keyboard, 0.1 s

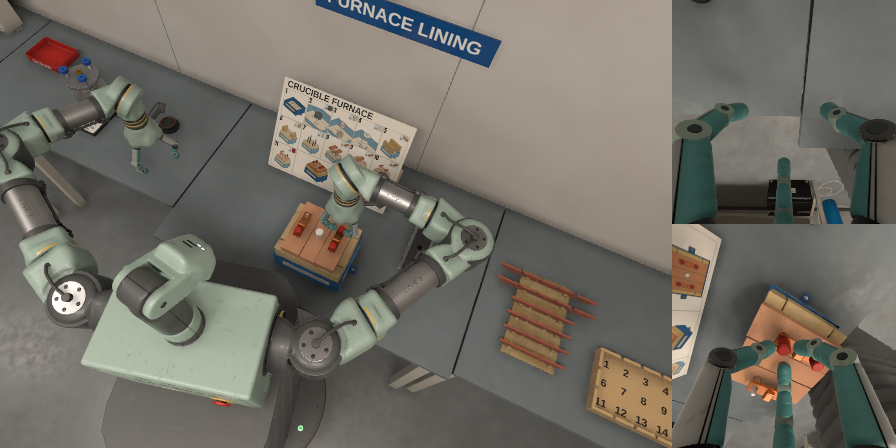R 71 979 488, 0 100 0, -43 0 -90, 25, tips 0 -20 147, 18 11 147, -18 11 146. L -465 1012 714, 0 100 0, 99 0 10, 90, tips 0 54 147, 46 -27 147, -46 -27 147. Base. Camera 1953, 5 89 45, 100 -6 0

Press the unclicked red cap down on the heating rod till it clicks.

R> d1 f4
